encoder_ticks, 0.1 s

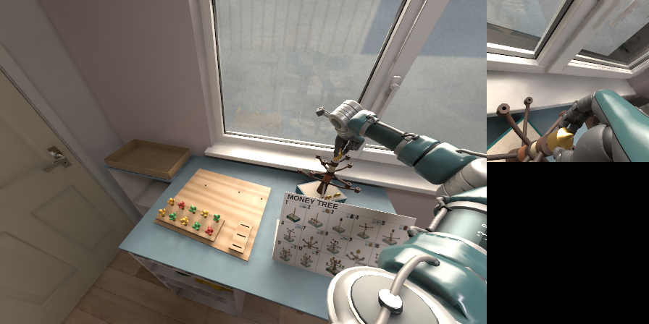R joints 63 93 -61 86 53 -88 83, 398 -674 1205, -1 -1 -100, 1 -100 1, 22, tips 15 27 124, 24 64 125, 6 64 125, -11 42 56, -22 42 51. Torso joints 884. Base. Head -30 40. Camera 126 -51 1615, 66 -38 -64, -50 -87 0
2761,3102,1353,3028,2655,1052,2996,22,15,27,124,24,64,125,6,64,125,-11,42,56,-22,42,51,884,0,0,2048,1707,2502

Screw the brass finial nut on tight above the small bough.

2754,3104,1347,3031,2656,1061,3004,7,17,48,118,23,54,122,5,54,121,-11,42,56,-21,41,51,884,0,0,2048,1707,2502
